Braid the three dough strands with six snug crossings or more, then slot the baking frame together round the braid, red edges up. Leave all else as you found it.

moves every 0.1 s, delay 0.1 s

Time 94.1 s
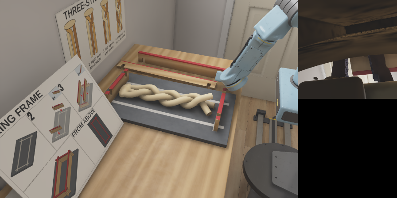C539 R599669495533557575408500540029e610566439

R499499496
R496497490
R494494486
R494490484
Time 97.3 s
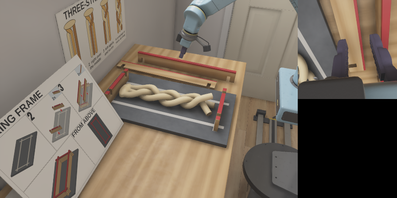C539 R537642502478597509539500592030e612548473

R504508510500501500500
R507517520
R510525528
R511528529
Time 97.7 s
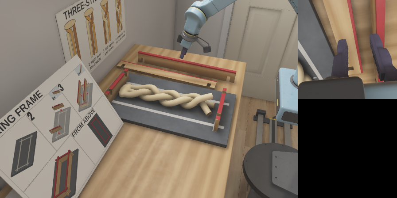C539 R538646506478597510540500592030e611549476

R509529522500501500500
R505529513
R503522505
R503515504
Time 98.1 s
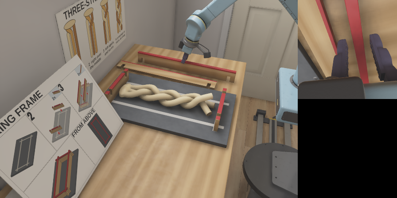C539 R541658515478597510540500591030e606553483

R501507503
hold
R500500500
R500500500500500500470
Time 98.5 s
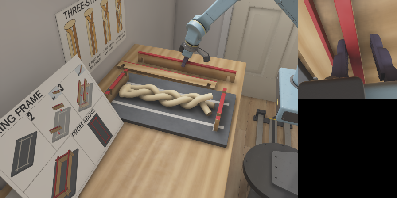C539 R542662516478597510541500591030e604555485

R500500500
hold
hold
hold
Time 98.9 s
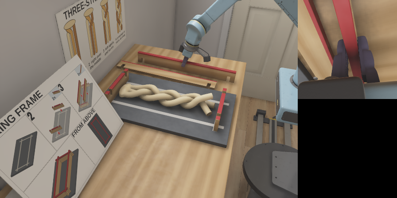C539 R542662516478597510541500591014e604555485

hold
R500497499
R500485499
R499470498
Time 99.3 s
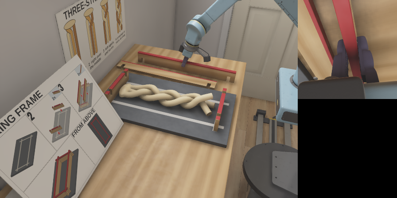C539 R542662516478597510541500591014e604555485

R498455495e518483485
R495450489
R489459475500499500500
R483473461
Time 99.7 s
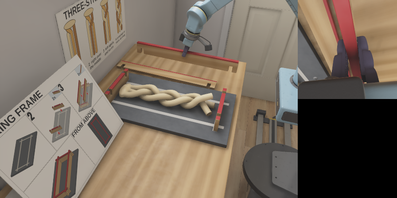C539 R541645514478597509541500591014e612548480

R480487451501498500500
R480496448
R479500448500499500500
R479500447500499500500
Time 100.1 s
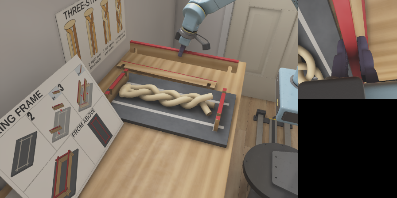C539 R534638494478597510539500592014e613549468

R479499448500498500500
R479499448
R479500448500498501500
R479500447500498501500
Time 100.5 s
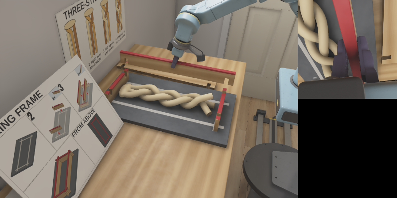C539 R525638472478597509537499593014e610555457

R481501451
R482502455500499500500e491523478
R484503460e491523481
R487504468e492520487
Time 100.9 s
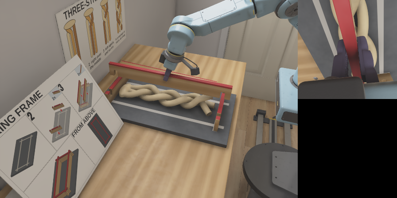C539 R517639450478597509536499593014e606565447

R490504476e494516491
R492504481e495514493
R495503487
R497501491
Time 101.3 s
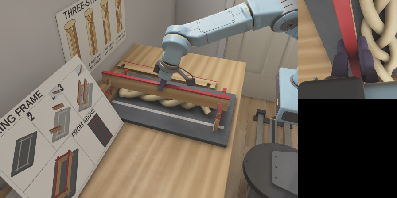C539 R512641438478597509535499594014e603573442

hold
R500500499
R500500500
hold
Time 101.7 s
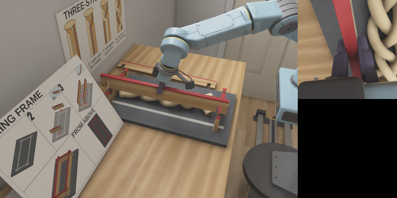C539 R512641436478597509535500594014e602575441

hold
hold
R502503499
R503506498
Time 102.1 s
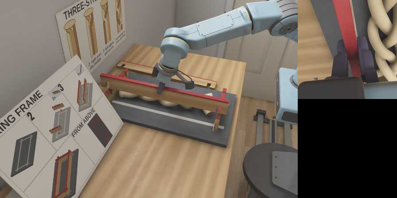C539 R512642436478597509535500594014e602575441

R502508498
R501509500
R500511501
R500511500
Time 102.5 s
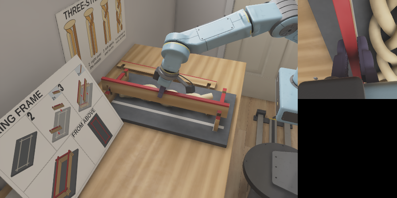C539 R512646435478597509535500594014e602575440

R500510500
R500507500
hold
hold
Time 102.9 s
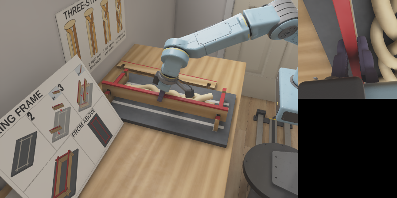C539 R512650435478597509535500594014e601577440

hold
R501502500499500501500
R501506499
R500507500
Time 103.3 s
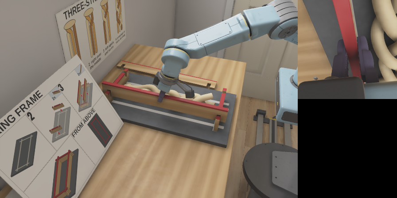C539 R512651435477597508535501594014e601577440

R500507500
R500506500
hold
R500499500
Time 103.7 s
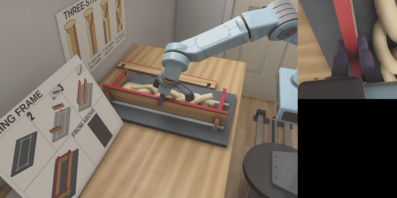C539 R512654435477597508535501594014e601578440

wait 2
R500504500
R500509500
R500512500
R500510500
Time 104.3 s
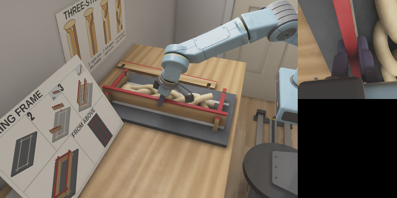C539 R512656435477597508535501594014e600579440

hold
hold
hold
R500500500500500500510
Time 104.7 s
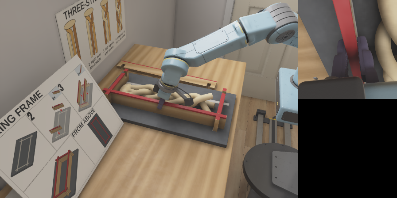C539 R512658435477597508535501594014e600580439

R500500500500500500507
hold
hold
R500500499
R500498498
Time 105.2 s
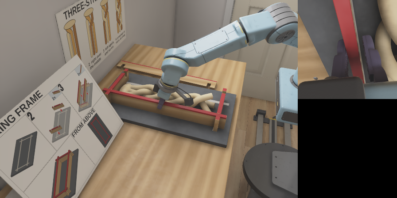C539 R512658435477597508535501594021e600580439

R499492498
R499483499
R501474501500499500500
R504467503
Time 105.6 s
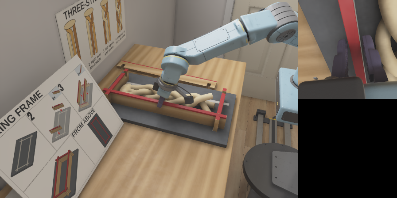C539 R512655434477597508535501594021e600579440

R512470510501493499500
R526483520501483497500
R536493530501476495505
R542498534502475495500e521460525
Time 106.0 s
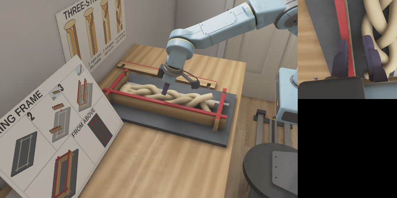C539 R518643439478597506523499597021e606567444

R542500533502475496500e520465526
R539500530502474495500e517471529
R537499531502473495500e515475530
R539500532502473495500
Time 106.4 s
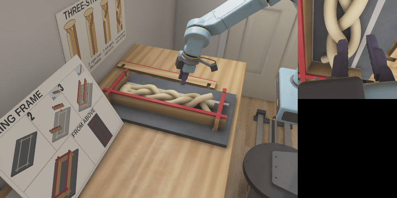C539 R535643453483598501484496599026e614552456

R541500533502473495500
R541502533502473495500
R542504534501473495500
R541506533501474495500
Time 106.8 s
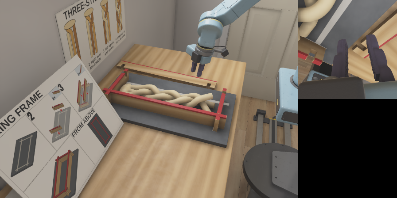C539 R552643468489599498445495584026e621542470

R539508532502475495500
R537509530502477495500
R532509526501480496500
R525509521501483497500
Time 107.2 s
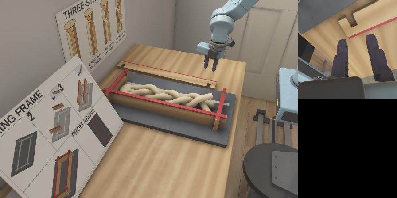C539 R569647482497600498418498558026e627537481

R518507515501488498500
R512505510501492499500
R507503506500496499500
hold
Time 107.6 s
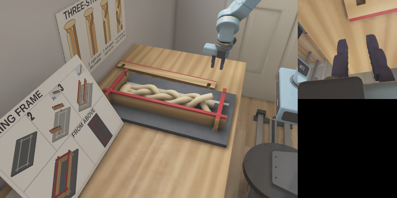C539 R577650490500600500409500541026e629536486

hold
hold
R499506497494500503500
R497512494488500505500e495504520
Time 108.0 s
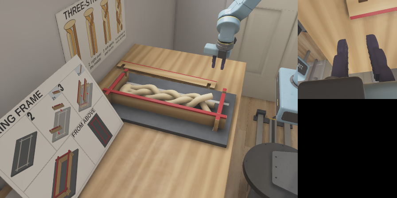C539 R578650490501600499408501540026e629536487

R496515494484500507500e492507528
R495516491481500509500e491509538
R496517492480500509500e491513548
R496517492480500509500e492519556
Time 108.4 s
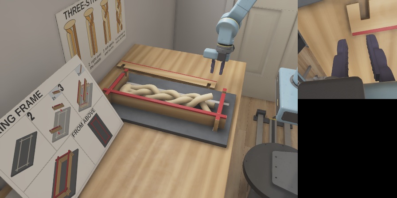C539 R577656487491597477408501539026e625538498

R496516492484501508500e492522555
R496515492490501505500
R496515491494500503500
R497514492
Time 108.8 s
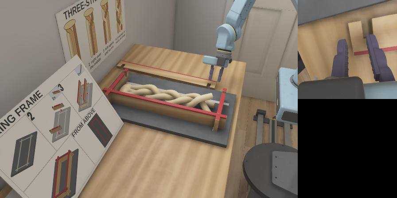C539 R575663483481588456408500539026e621547518

R497512494
R498510494
R498507496
hold
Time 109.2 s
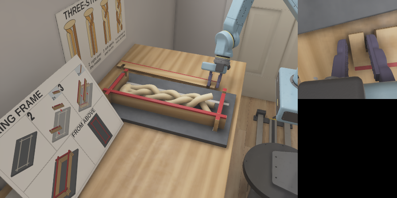C539 R573669480480587454408500539026e617553524

hold
R500500500
hold
R500500500500500500474
hold
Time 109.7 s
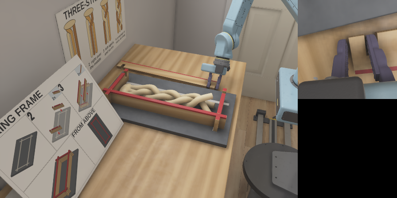C539 R573669480480587454408500539026e616554525

hold
hold
hold
hold
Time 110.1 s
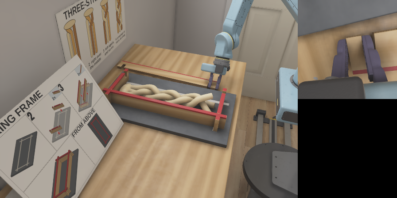C539 R573669480480587454408500539020e616554525

R501500501502500499500
R502497504506499497500
R503496507510498496500
R504496511514497495500e499483450
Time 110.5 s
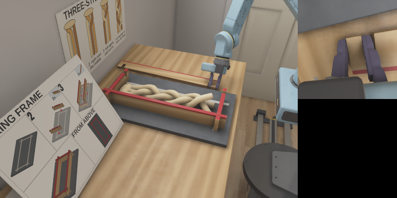C539 R574669481483590459408500538020e616551520

R504498515518496494500e499486449
R505498516520495493500e499489447
R505498517520495493500e499493450
R505497519521494494500e499497452
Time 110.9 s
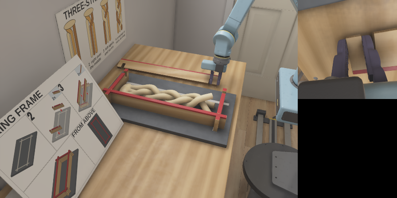C539 R576668487494598482406500533020e615546499

R505497519522494494500e498500454
R505498519522494494500e496504452
R504499518523494494500e495509448
R503499516523495494500e495513445
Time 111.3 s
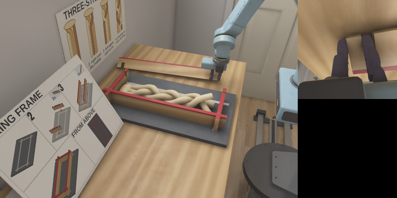C539 R578667495504599513403500525020e615545480

R503499514523496495500
R502499511523496495500
R502499509523496495500
R501499506523497495500
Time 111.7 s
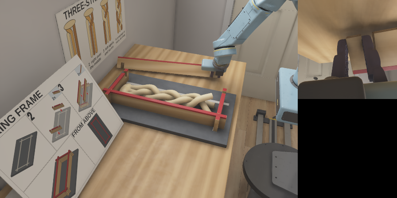C539 R580667501509589545402500520020e613553457

R500500505523497495500
R499501502522498495500
R499501500521499496500
R500501499517499497500
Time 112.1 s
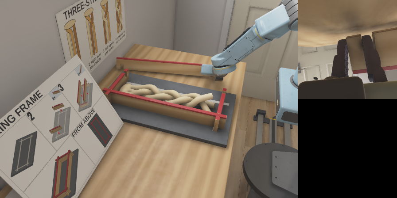C539 R580668503513569571402500518020e612567434

R500502499512499498500
R500504499506499499500
R499504499502500499500
hold
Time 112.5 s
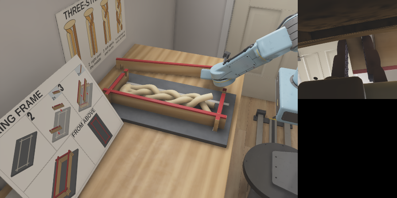C539 R580669502514557581402499518020e613579423

R500501500500499499500
hold
hold
R500500500500500499510
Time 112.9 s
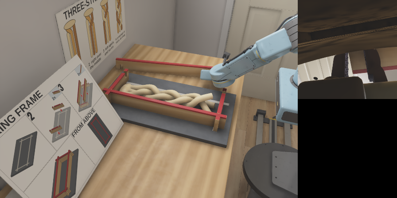C539 R580669502514557581402500518020e612580423

R500500500500500499503
hold
R501500499
R500499495
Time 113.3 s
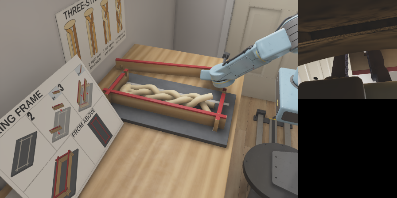C539 R580669502515557581402500518023e612580423

R499496489
R497493485
R497490483e511494493
R495482485
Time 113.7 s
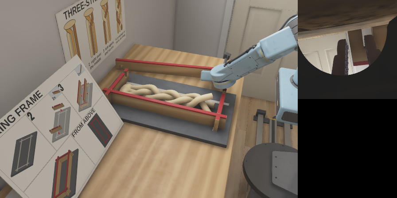C539 R579667497515557581402500518023e614578422

R493468487500501501500
R489461491498505504500
R483463495494511510500
R476470500491517514507
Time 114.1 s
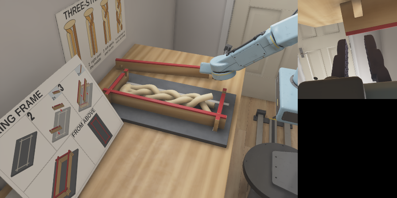C539 R575654492516560579403496523023e620570423

R468474503489519515500
R467481503489519515500
R471488503490519515500e487496522
R476495502490519515500
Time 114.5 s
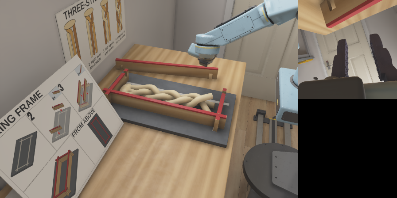C539 R562643492521576562416482550030e617561436

R476499501490519515500
R474500501490519516500
R473501501490519516500
R472501502489519516500
